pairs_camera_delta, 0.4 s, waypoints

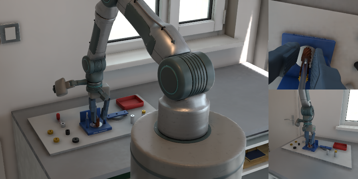R -163 121 1853, -1 91 42, -94 14 -32, 24. Base. Camera 977, 1 -90 -43

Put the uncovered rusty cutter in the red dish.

position x=+2 y=+7 z=+3 rotation rx=+0.3 ry=-0.2 rz=+0.3 | base forward=+0 left=+0 turn_left=+0.0
